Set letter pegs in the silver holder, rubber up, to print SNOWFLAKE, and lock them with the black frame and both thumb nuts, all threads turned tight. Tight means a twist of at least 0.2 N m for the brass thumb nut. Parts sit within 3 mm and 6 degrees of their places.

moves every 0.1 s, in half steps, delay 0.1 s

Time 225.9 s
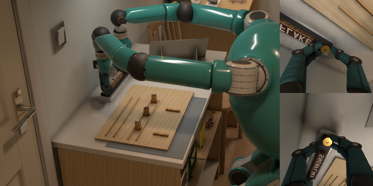C529 R471720707501600500600499509020t500482646i512519646m488519646e543666725 L455722657500600500517500401020t500519645i512482646m488481646e493666593

R498502501501550502500t500510495i500493497m500492497 L499500498500550500500t500489495i500510496m500510496
R499500503501594502500t500511495i500492497m500490497e500494500 L497500499500592500500t500483492i500515494m500515494
R501500502501612502500i500492497m500490497 L497500499500612500500t500485493m500514495
R501500502501616502500t500511496i500490497m500489497 L498498501500616500500t500486494
R503498501501616502500t500514495i500489497m500488496 L496498502500616500500t500483493i500515494m500515495
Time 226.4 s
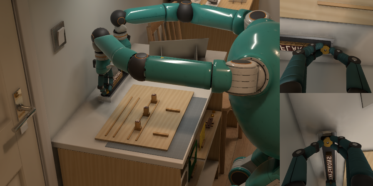C529 R471720707500600500588500453016t500485644i512517645m488517646e543665725 L454722657500600500460500408015t500516643i512484646m488483645e493665593

R503498501501616502500t500516493i500488496m500487495e499496503 L496498502500618500500
R502500499501618502500 L497498503501618502500i500514495m500514495
R502500499501618502500t500515493i500489496 L499498503501616502500t500484493
R502500499501616502500t500514494i500490497m500489496e501496502 L499498503500616500500t500485493i500513495m500513495
R502500499500616500500t500513495i500491497m500490497 L500498504500618500500t500486494i500512496m500512496
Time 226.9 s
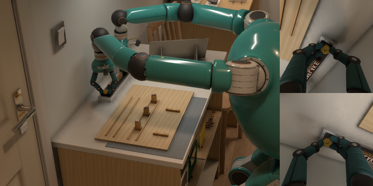C529 R472720707500600500487500401015t500485644i512516645m488516645e544665726 L454722657500600500400500505015t500516644i512485646m488483646e494665595

R502500499500618500500 L500498504501618502500t500487494m500511496
R501500497501618502500t500512495i500492497m500491497 L502498504501616502500i500511496
R501500497503616501500e500494500 L502498504500616500500t500488495
R501500497503608501500t500511495i500493498m500492497 L502498504500608500500
R500500500501568502500 L503498503500568500500m500510497
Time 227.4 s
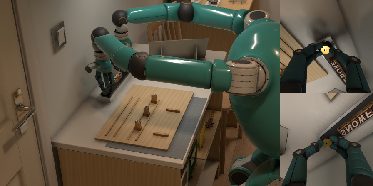C529 R472720707501600500406501466015t500484645i512516645m488516646e544665726 L454722658500600500458500591015t500516644i512484646m488483646e494666595

R500500500500524500500i500494498 L501498502500526500500i500511496
R500500500500504500500t500509497i500495499m500494498
Rt500507498i500496499m500495499 Lt500489495i500510496
Rm500495498
Rt500505498i500497499m500496499 Lt500492497i500508497m500508497
